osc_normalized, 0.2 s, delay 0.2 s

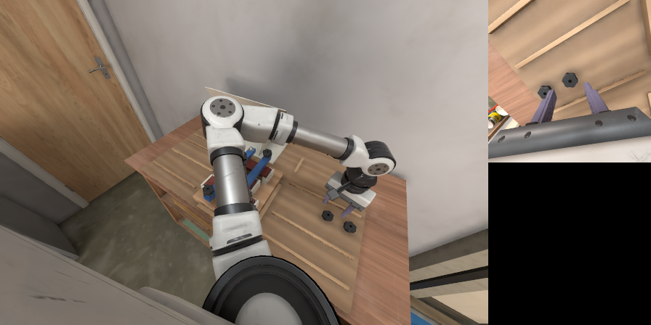R 597 -175 99, -1 0 -100, 50 86 -1, 53. Base. Camera 246 25 590, 66 22 -72, 32 -95 0

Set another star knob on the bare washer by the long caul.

[-0.001, -0.002, -0.029, 0.004, 0.003, 0.004, 0.04, 0.000, 0.000, 0.000]
